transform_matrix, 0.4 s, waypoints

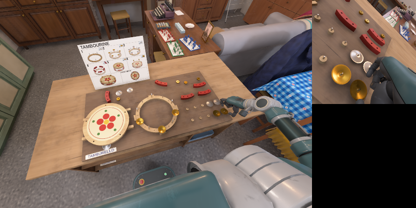R 347 -535 47, 0 0 -100, 99 17 0, 32, tips 16 15 108, 16 79 109, 6 43 74, -10 40 66, -22 39 59. Base. Camera 118 -25 680, 52 -14 -84, -27 -96 0
matrix: -0.167 0.986 -0.004 0.347 0.986 0.167 0.003 -0.535 0.004 -0.003 -1.000 0.047; gripper: 0.032; thumb: 0.016 0.015 0.108; index: 0.016 0.079 0.109; middle: 0.006 0.043 0.074; ring: -0.010 0.040 0.066; little: -0.022 0.039 0.059
base: 0.000 0.000 0.000

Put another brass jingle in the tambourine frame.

matrix: -0.175 0.985 -0.004 0.347 0.985 0.175 0.004 -0.536 0.005 -0.003 -1.000 0.023; thumb: 0.016 0.014 0.108; index: 0.016 0.080 0.109; little: -0.021 0.039 0.060
